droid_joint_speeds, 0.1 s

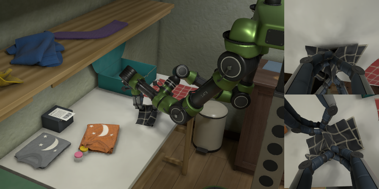R joints -20 0 117 34 -78 109, 513 -10 65, 40 9 -91, -3 -99 -11, 0, tips 0 -5 141, 12 6 144, -12 7 144. L joints -13 29 78 42 -96 127, 590 13 57, -20 -5 -98, 19 -98 2, 0, tips 0 5 142, 12 -6 144, -12 -7 145. Torso joints 557. Base. Camera -133 1438 1040, 39 -78 -49, -89 -46 3

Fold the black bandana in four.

[0.00, 0.00, 0.00, 0.00, 0.00, 0.00, 1.00, 0.000, 0.000, 0.000, 0.000, 0.000, 0.000, 0.000, 0.000, 0.000, 0.00, 0.00, 0.00, 0.00, 0.00, 0.00, 1.00, 0.000, 0.000, 0.000, 0.000, 0.000, 0.000, 0.000, 0.000, 0.000, 0.000, 0.000, 0.000, 0.00]
